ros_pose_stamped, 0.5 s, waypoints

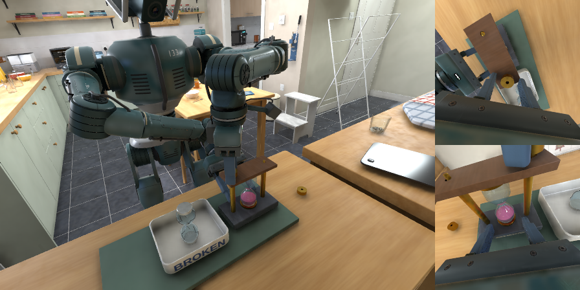R 501 90 47, 83 7 -55, 8 -100 0, 61. L 537 46 156, 0 0 -100, 84 -55 0, 46. Base. Camera 875 -125 437, -80 34 -49, 42 90 -7
right_pose: {position: {x: 0.5006, y: 0.0902, z: 0.0469}, orientation: {x: -0.879, y: -0.035, z: -0.474, w: 0.019}}
right_gripper: {position: 0.0606}
left_pose: {position: {x: 0.5366, y: 0.0464, z: 0.1561}, orientation: {x: -0.879, y: -0.477, z: 0.001, w: 0.001}}
left_gripper: {position: 0.0463}
base: {forward: 0.0000, left: 0.0000, turn_left: 0.000}

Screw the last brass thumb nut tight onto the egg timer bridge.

right_pose: {position: {x: 0.5001, y: 0.0896, z: 0.0392}, orientation: {x: -0.884, y: -0.035, z: -0.465, w: 0.020}}
left_pose: {position: {x: 0.5390, y: 0.0570, z: 0.1853}, orientation: {x: -0.855, y: -0.518, z: -0.019, w: -0.018}}
base: {forward: -0.0001, left: 0.0000, turn_left: 0.000}
